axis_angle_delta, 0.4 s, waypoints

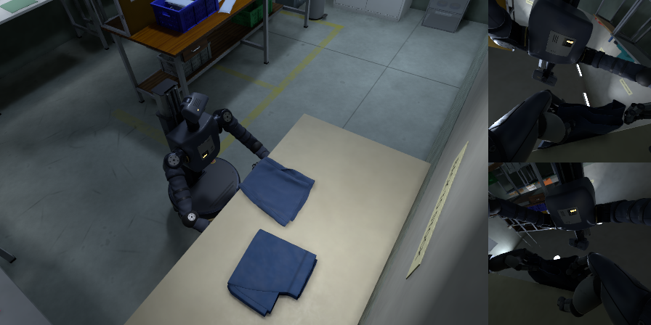R 511 -115 648, 16 77 62, -97 0 26, 46, tips 15 16 124, 21 77 125, 4 77 125, -12 78 122, -27 80 109. L 467 29 691, 18 -82 55, 95 0 -31, 0, tips 15 -45 121, 19 -61 126, 3 -59 126, -13 -53 122, -27 -54 109. Base. Camera 1153 -858 2147, -42 48 -77, 80 59 -7

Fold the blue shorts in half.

right position: -0.9 0.7 0.8; rotation: -0.28 -0.81 0.52 0.1; gripper: 4.6; thumb: 0.0 0.0 0.0; index: 0.0 0.1 0.0; middle: 0.0 0.0 0.0; ring: 0.0 0.0 0.0; little: 0.0 0.1 0.0
left position: 0.0 0.0 0.0; gripper: 0.0; thumb: 0.4 -2.2 -1.1; index: 0.0 2.0 -0.8; middle: 0.1 1.0 -0.4; ring: 0.0 0.1 0.0; little: 0.0 0.0 0.0
base: 0.0 0.0 0.0
